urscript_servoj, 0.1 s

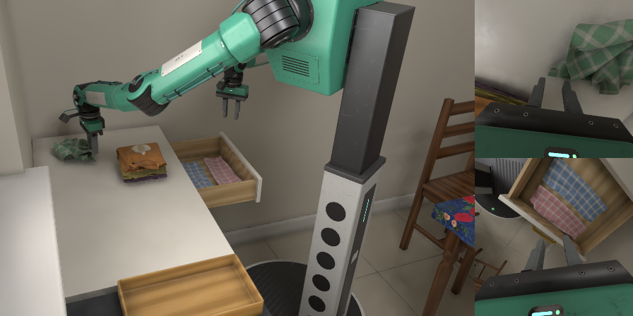R joints 48 32 -83 114 51 -89 -29, 411 -81 938, 0 0 -100, 94 33 0, 33. L joints 49 19 -47 38 46 -75 81, 722 312 834, 0 0 -100, 94 -34 0, 31. Torso joints 837. Base. Camera -509 1197 1633, 49 -72 -49, -80 -59 7
servoj([0.8302, 0.5565, -1.4544, 1.9978, 0.8820, -1.5610, -0.5008]) # right
rq_move(179) # right
servoj([0.8550, 0.3232, -0.8157, 0.6673, 0.8008, -1.3055, 1.4051]) # left
rq_move(183) # left
set_torso([0.837])
set_base([0.000, 0.000, 0.0000])

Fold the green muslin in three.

servoj([0.8615, 0.3121, -0.8218, 0.6371, 0.8049, -1.2908, 1.3428]) # left
set_base([0.000, 0.000, 0.0001])
